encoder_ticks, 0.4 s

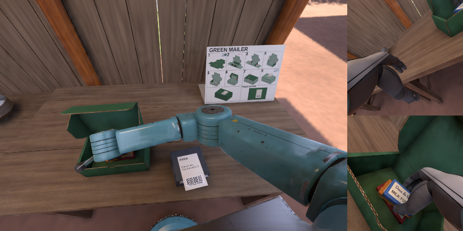R joints 71 -6 -91 85 26 -84 83, 455 134 836, 0 1 -100, 98 18 0, 50, tips 14 12 125, 21 77 125, 4 77 125. L joints 51 125 -102 138 -35 -21 123, 252 468 881, 14 2 -99, -98 -14 -14, 73, tips 15 -3 125, 21 -91 125, 4 -91 125. Torso joints 284. Base. Head -15 49. Camera 152 -20 1335, 63 -17 -76, -26 -97 0
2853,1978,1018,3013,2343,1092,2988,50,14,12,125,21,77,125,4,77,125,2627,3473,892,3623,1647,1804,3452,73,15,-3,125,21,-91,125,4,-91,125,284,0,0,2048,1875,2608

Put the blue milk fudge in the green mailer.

2853,1978,1018,3013,2342,1092,2988,62,14,5,125,21,85,125,4,86,125,2627,3473,892,3623,1647,1803,3452,74,16,-2,124,21,-91,125,4,-91,125,284,0,0,2048,1877,2608
